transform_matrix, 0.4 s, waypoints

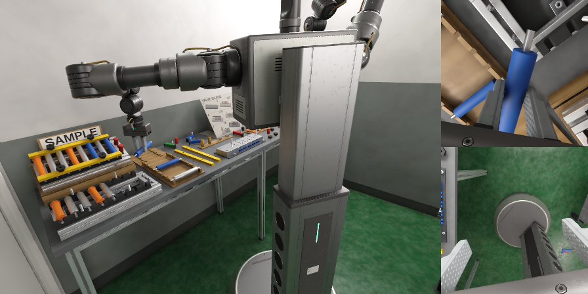R 316 -283 423, 0 0 -100, -62 -78 0, 110. L 352 556 159, 3 1 -100, 40 92 2, 24. Base. Camera -653 419 525, 90 -21 -38, -26 -96 -7
right matrix: 0.785 -0.620 0.000 0.316 -0.620 -0.785 0.000 -0.283 0.000 0.000 -1.000 0.423; gripper: 0.110
left matrix: -0.915 0.402 0.031 0.352 0.402 0.916 0.011 0.556 -0.024 0.023 -0.999 0.159; gripper: 0.024
base: 0.000 0.000 0.000

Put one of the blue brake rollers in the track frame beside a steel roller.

right matrix: 0.785 -0.620 0.000 0.317 -0.620 -0.785 0.001 -0.283 0.000 -0.001 -1.000 0.423
left matrix: -0.992 -0.118 0.040 0.265 -0.117 0.993 0.023 0.612 -0.043 0.018 -0.999 0.160; gripper: 0.014
